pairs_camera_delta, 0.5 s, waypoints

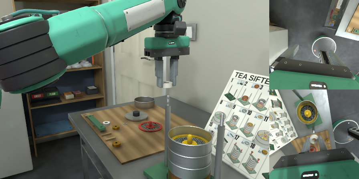R 87 -21 620, 3 96 27, -94 12 -33, 29. L -472 -177 1242, 2 97 26, 51 22 -83, 110. Base. Camera 419, -2 -97 -26

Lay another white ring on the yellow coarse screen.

R: position x=+51 y=+66 z=-62 rotation rx=+0.1 ry=+11.0 rz=+2.9 grip=-28 | L: position x=+0 y=+0 z=+0 rotation rx=+0.0 ry=+0.0 rz=+0.0 | base forward=+0 left=+0 turn_left=+0.0
